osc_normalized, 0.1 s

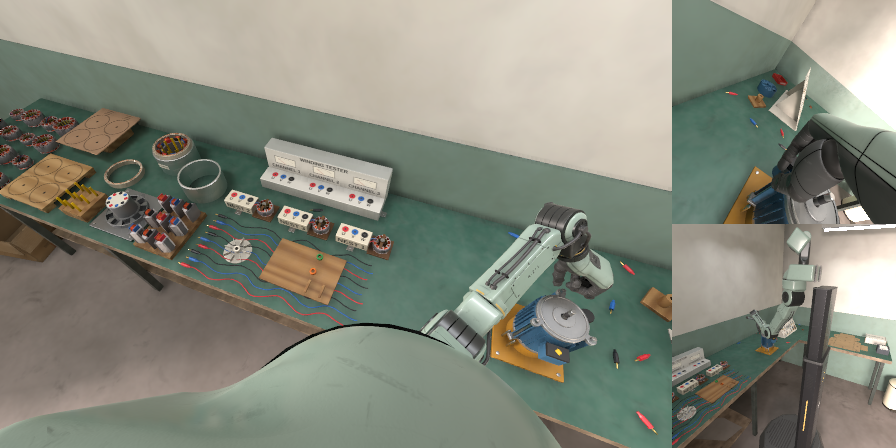R 604 -430 203, -1 -7 -100, -2 -100 7, 0, tips 19 42 149, 22 70 150, 8 52 90, -13 48 80. Base. Head 19 54. Camera 99 24 923, 55 19 -81, 33 -94 0

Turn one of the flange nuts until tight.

[0.001, -0.001, -0.006, 0.000, 0.000, 0.000, 1.00, 0.000, 0.000, 0.000, 0.000, 0.000, 0.000, 0.000, 0.000, 0.000, 0.000, 0.000, 0.000, 0.000, 0.000, 0.000, 0.000, 0.000]
